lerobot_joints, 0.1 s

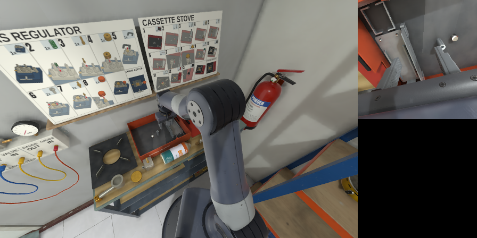R joints -42 40 76 0 57 -1, 450 351 925, 8 7 -99, -68 74 0, 64. Torso joints 473. Base. Camera 17 173 1497, 65 15 -75, 23 -97 0
{"j1.pos": -41.9, "j2.pos": 40.2, "j3.pos": 76.4, "j4.pos": 0.2, "j5.pos": 57.1, "j6.pos": -0.9, "grip.pos": 58, "t1.pos": 473.3, "forward.pos": 0.0, "left.pos": 0.0, "turn_left.pos": 0.0}

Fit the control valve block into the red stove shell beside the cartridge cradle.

{"j1.pos": -47.1, "j2.pos": 37.2, "j3.pos": 81.5, "j4.pos": 0.0, "j5.pos": 56.7, "j6.pos": 4.3, "grip.pos": 58, "t1.pos": 473.3, "forward.pos": 0.0, "left.pos": 0.0, "turn_left.pos": 0.0}
